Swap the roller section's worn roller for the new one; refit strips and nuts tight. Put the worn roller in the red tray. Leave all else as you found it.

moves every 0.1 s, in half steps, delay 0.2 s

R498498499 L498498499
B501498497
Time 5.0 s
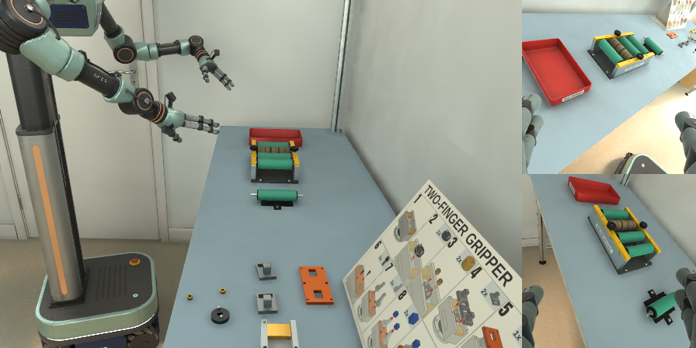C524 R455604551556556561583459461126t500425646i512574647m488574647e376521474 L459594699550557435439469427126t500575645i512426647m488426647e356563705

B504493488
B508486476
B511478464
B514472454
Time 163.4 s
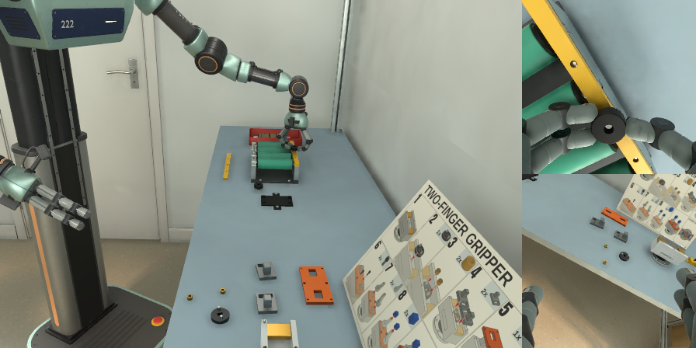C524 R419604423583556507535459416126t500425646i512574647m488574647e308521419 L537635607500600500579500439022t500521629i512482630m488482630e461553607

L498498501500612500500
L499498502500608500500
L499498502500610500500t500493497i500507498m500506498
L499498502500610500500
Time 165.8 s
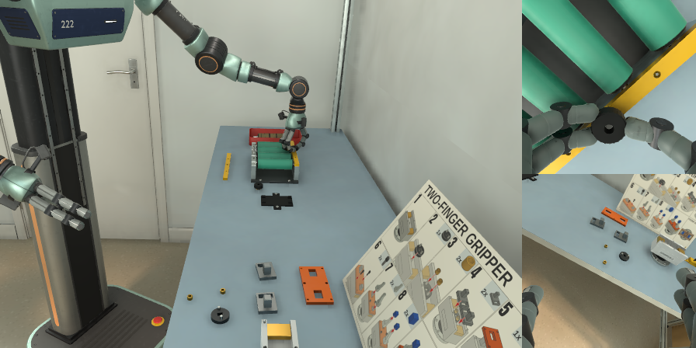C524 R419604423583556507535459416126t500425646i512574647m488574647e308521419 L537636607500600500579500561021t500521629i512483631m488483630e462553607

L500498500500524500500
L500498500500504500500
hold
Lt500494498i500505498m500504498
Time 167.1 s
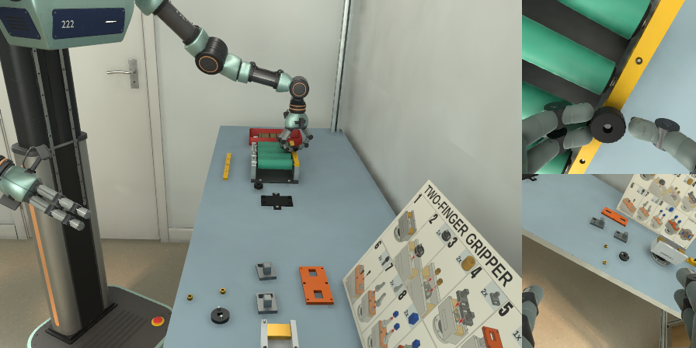C524 R419604422583556507535459416126t500425646i512574647m488574647e308521419 L538636607500600500586500551031t500526629i512478631m488478631e462553607

L498498501500388500500
L498498499500388500500t500499501
L498498499498390499500
L498498501498390499500
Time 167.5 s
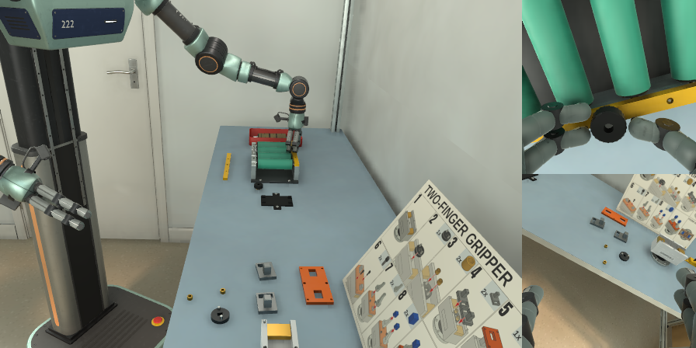C524 R419604423583556507535459416126t500425646i512574647m488574647e308521419 L538636607500600500520500598032t500526629i512476631m488476631e462553607

L498498501500388500500
L498498501500388500500
L498498499500388500500
L499498502500390500500
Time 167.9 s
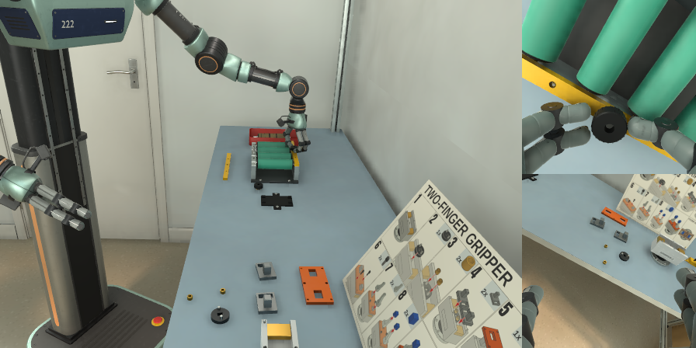C524 R419604423583556507535459416126t500425646i512574647m488574647e308521419 L537636607500600500442500581031t500525630i512476631m488476631e461553607

L499498502500390500500
L498498501500388500500
L498498501500390500500
L498498501500388500500
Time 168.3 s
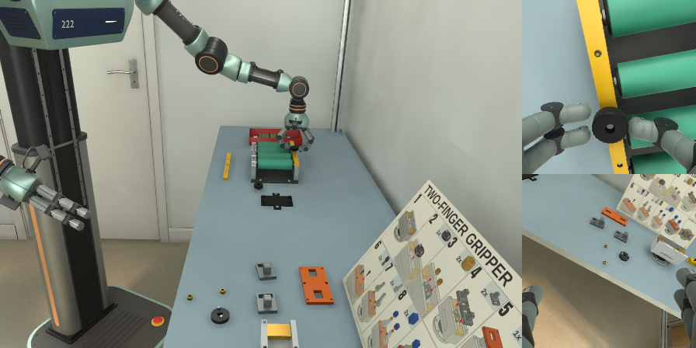C524 R419604422583556507535459416126t500425646i512574647m488574647e308521419 L538636607500600500401500511031t500525630i512476631m488476631e462553607

L498498499498390499500
L498498499498390499500
L498498501500388500500
L499498502500388500500
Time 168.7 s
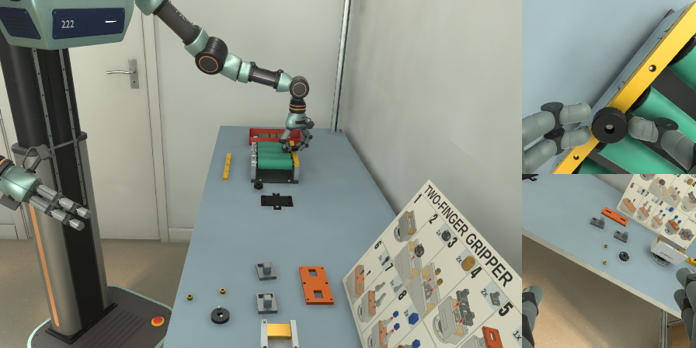C524 R419604423583556507535459416126t500425646i512574647m488574647e308521419 L537636607500600500425500434031t500525630i512476631m488476631e462553607

L498498501500388500500
L498498499500390500500
L498498499500388500500
L498498499500390500500
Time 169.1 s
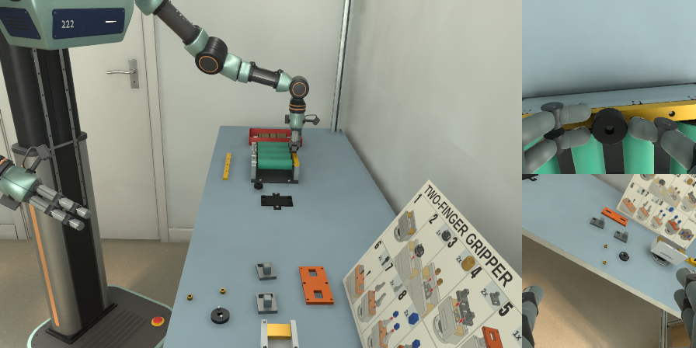C524 R419604423583556507535459416126t500425646i512574647m488574647e308521419 L538635607500600500498500400031t500525630i512476631m488476631e461553607

L498498501500390500500
L498500501500390500500
L499498502500398500500
L500498500500436500500
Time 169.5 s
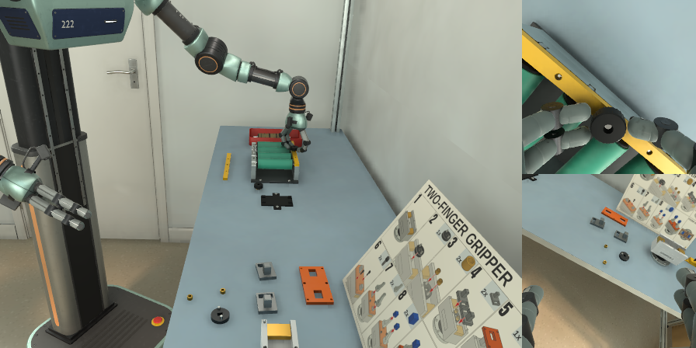C524 R419604423583556507535459416126t500425646i512574647m488574647e308521419 L537636607500600500573500432031t500525630i512476631m488476631e461553607

hold
L498498501500496500500
L498498501
hold
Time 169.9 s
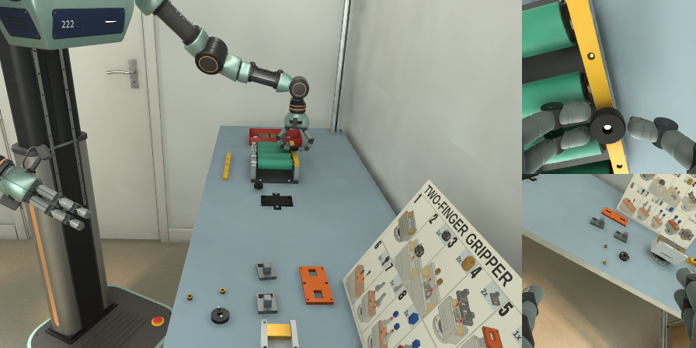C524 R419604423583556507535459416126t500425646i512574647m488574647e308521419 L538636607500600500597500474031t500525630i512476631m488476631e462553607

Lt500496500i500505500m500504500
L498498499500502500500t500495500m500505500
L498498499500504500500i500506500m500505500
L498498501500506500500t500499500i500506500m500505500
L498498501500506500500t500502500i500501500m500501500
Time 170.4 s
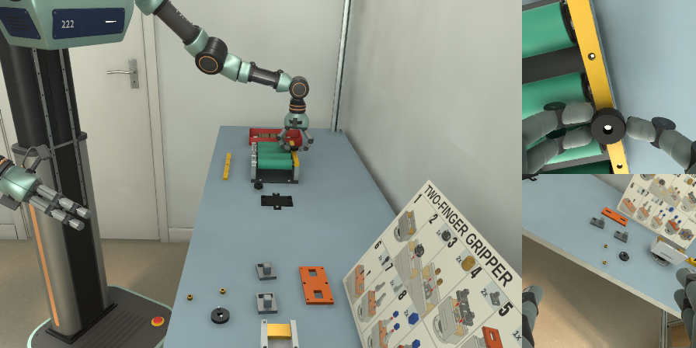C524 R419604423583556507535459416126t500425646i512574647m488574647e308521419 L538636607500600500597500474026t500522630i512479631m488479631e462553607

L498496501500506500500t500499498i500502498m500502499
L498498499500512500500t500495497i500504497m500503498
L498498499500548500500t500492496i500506497m500505497
L498498499498588499500
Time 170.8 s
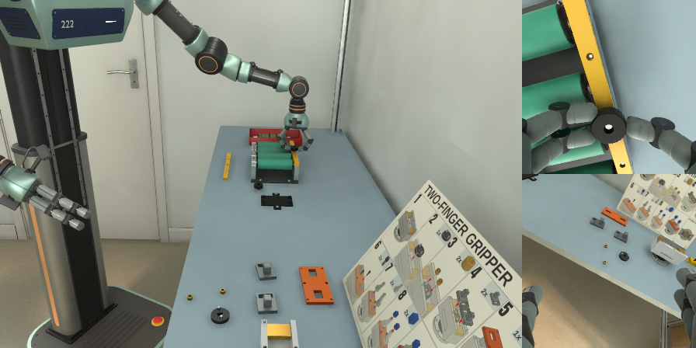C524 R419604423583556507535459416126t500425646i512574647m488574647e308521419 L537635607500600500595500470024t500523630i512482631m488482631e461553607

L498496501498606499500t500492497i500507498m500506498
L498496501500610500500
L498496501501612498500
L498498501501612498500
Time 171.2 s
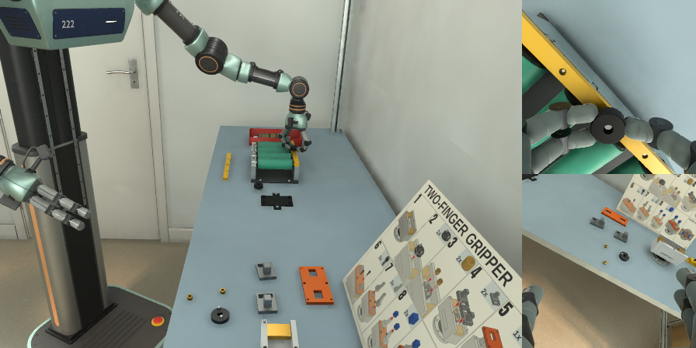C524 R419604423582556507535459416126t500425646i512574647m488574647e308521419 L537636607500600500566500425021t500521629i512483630m488482630e461553607

L498498501500610500500
L498498501500612500500
L498498501500612500500
L498498501500610500500
